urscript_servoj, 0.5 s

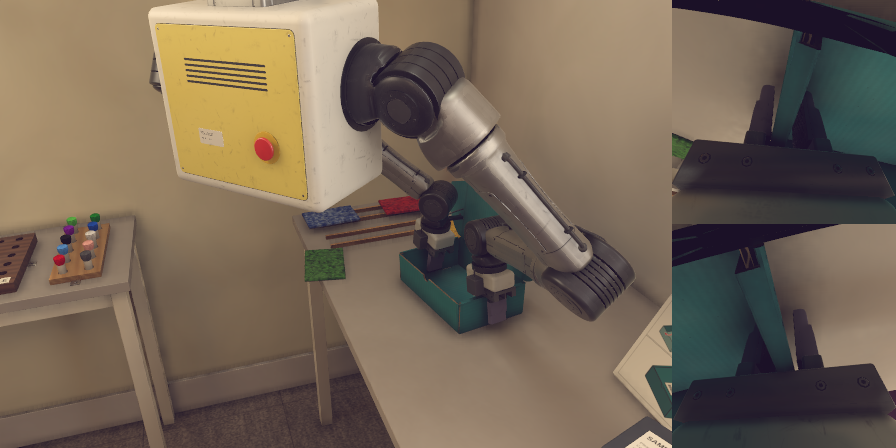R joints 16 42 -56 105 35 -89 83, 333 -255 826, -9 -15 -99, -52 -84 17, 21. L joints 65 -4 -119 65 69 -63 52, 462 -49 830, 8 13 -99, -52 -84 -16, 22. Torso joints 503. Base. Camera -692 -619 1565, 72 53 -44, 57 -82 -6
servoj([0.2743, 0.7301, -0.9767, 1.8323, 0.6152, -1.5602, 1.4503]) # right
rq_move(197) # right
servoj([1.1338, -0.0623, -2.0814, 1.1378, 1.2025, -1.0993, 0.8992]) # left
rq_move(196) # left
set_torso([0.503])
set_base([0.000, 0.000, 0.0000])

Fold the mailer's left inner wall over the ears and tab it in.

servoj([0.2709, 0.7355, -0.9769, 1.8348, 0.6150, -1.5582, 1.4495]) # right
servoj([1.0870, -0.0930, -2.0956, 1.0539, 1.1819, -1.0839, 0.8789]) # left
rq_move(210) # left
set_torso([0.501])
set_base([0.000, 0.000, 0.0002])
